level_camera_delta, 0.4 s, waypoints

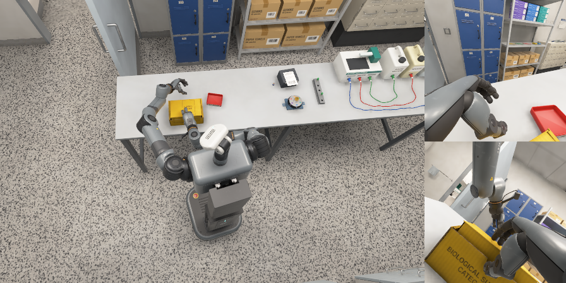R -125 1631 840, -18 79 59, -21 -62 76, 48, tips 17 15 123, 26 79 125, 6 79 125, -13 40 66. L -131 1615 1044, 63 77 2, 3 0 -100, 51, tips 17 -13 123, 27 -80 124, 6 -80 124, -13 -40 67. Base. Camera 2639, 3 93 38, 100 -3 0

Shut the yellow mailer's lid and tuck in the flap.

R503513493500496500501t500499500i500500500m500500500r500500500 L500500500500500500499t500500500i500500500m500501500r500500500 B500500500
